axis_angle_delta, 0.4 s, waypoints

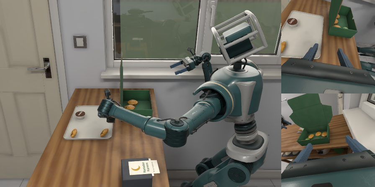R 451 -148 203, 66 65 -38, 70 -71 0, 110. L 437 435 134, 41 -67 -62, -85 -52 0, 64. Base. Camera -314 1252 765, 54 -73 -42, -80 -60 1

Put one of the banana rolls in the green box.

right position: 0.0 0.0 0.0
left position: 5.4 3.9 -3.9; rotation: 0.07 0.01 -1.00 5.6
base: 0.0 0.0 0.0
